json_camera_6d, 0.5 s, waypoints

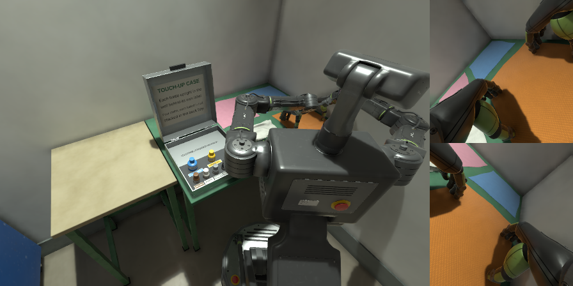R 578 -165 1174, 4 71 71, -50 -60 62, 80, tips 15 -1 124, 21 94 126, 4 95 125, -13 95 122, -28 96 106. L 413 -106 1113, 0 73 68, 20 67 -72, 81, tips 15 1 124, 21 -94 125, 4 -94 125, -13 -95 122, -27 -92 108. Base. Camera 1497, -1 -73 -68
{"right": {"position": [0.578, -0.165, 1.174], "rotation": [-0.862, 0.380, -0.334, -0.505, -0.598, 0.622], "gripper": 0.080, "thumb": [0.015, -0.001, 0.124], "index": [0.021, 0.094, 0.126], "middle": [0.004, 0.095, 0.125], "ring": [-0.013, 0.095, 0.122], "little": [-0.028, 0.096, 0.106]}, "left": {"position": [0.413, -0.106, 1.113], "rotation": [0.981, -0.137, 0.140, 0.196, 0.669, -0.717], "gripper": 0.081, "thumb": [0.015, 0.001, 0.124], "index": [0.021, -0.094, 0.125], "middle": [0.004, -0.094, 0.125], "ring": [-0.013, -0.095, 0.122], "little": [-0.027, -0.092, 0.108]}, "base": [0.000, 0.000, 0.000]}

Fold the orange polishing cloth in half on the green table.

{"right": {"position": [0.578, -0.160, 1.179], "rotation": [-0.863, 0.381, -0.333, -0.505, -0.599, 0.622], "gripper": 0.080, "thumb": [0.015, 0.000, 0.124], "index": [0.021, 0.094, 0.126], "middle": [0.004, 0.094, 0.125], "ring": [-0.013, 0.095, 0.121], "little": [-0.028, 0.096, 0.106]}, "left": {"position": [0.413, -0.102, 1.118], "rotation": [0.979, -0.142, 0.147, 0.204, 0.667, -0.716], "gripper": 0.081, "thumb": [0.015, 0.001, 0.124], "index": [0.021, -0.095, 0.125], "middle": [0.004, -0.095, 0.125], "ring": [-0.013, -0.095, 0.122], "little": [-0.027, -0.096, 0.106]}, "base": [0.000, 0.000, 0.000]}
